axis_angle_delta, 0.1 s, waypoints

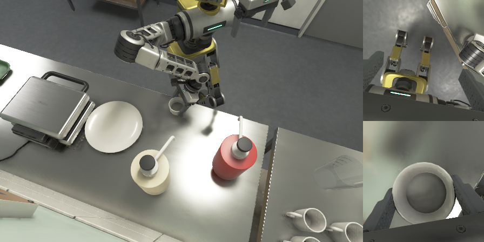R 321 -291 924, -3 -50 -87, -100 5 0, 76. L 340 -34 1277, 0 0 -100, 0 -100 0, 110. Camera 761 -501 1758, -39 21 -90, 44 90 2

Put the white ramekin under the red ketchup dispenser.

right position: 3.0 1.5 0.0; rotation: 0.02 -0.03 1.00 13.3; gripper: 6.8
left position: 0.0 0.0 0.0
